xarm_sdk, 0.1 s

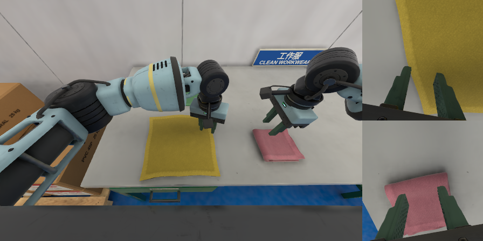R 447 -307 920, 4 -1 -100, 100 0 4, 42. L 465 -99 881, -4 -12 -99, 39 91 -13, 33. Base. Head 0 52. Camera 202 0 1265, 62 0 -79, 0 -100 0
right.set_servo_cartesian([446.7, -306.5, 920.3, 177.8, 0.3, 89.8])
right.set_gripper_position(322)
left.set_servo_cartesian([464.7, -99.2, 880.6, -172.7, 0.5, 156.8])
left.set_gripper_position(253)
base.move(0.0, 0.0, 0.0)
head.move(0.0, 52.0)

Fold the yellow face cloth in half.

right.set_servo_cartesian([462.9, -284.5, 914.3, 178.5, 0.3, 89.7])
left.set_servo_cartesian([476.8, -72.3, 878.6, -173.4, 0.8, 149.3])
left.set_gripper_position(276)
